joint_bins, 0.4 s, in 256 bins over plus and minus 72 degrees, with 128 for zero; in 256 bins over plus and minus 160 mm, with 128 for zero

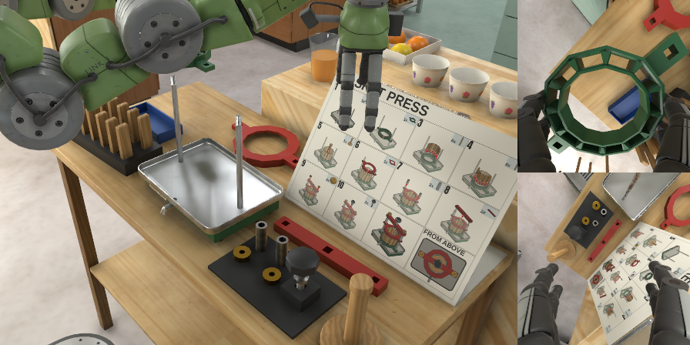R joints 15 21 83 13 112 158 46, 571 -329 344, 0 0 -100, 64 77 0, 126, tips 18 -74 147, 18 74 147, -18 74 147, -18 -74 147. L joints 17 27 41 34 45 -127 82, 612 358 169, 0 0 -100, -59 -81 0, 126, tips 19 81 141, 18 -80 141, -18 -80 141, -18 80 141. Torso joints 750. Base. Camera 31 -854 728, 46 67 -58, 83 -56 1

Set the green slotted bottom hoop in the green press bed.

128 128 128 128 128 128 128 255 128 128 128 128 128 128 128 128 128 128 128 128 126 125 132 129 130 126 132 255 128 128 128 128 128 129 128 127 128 128 128 129 128 128 128 128
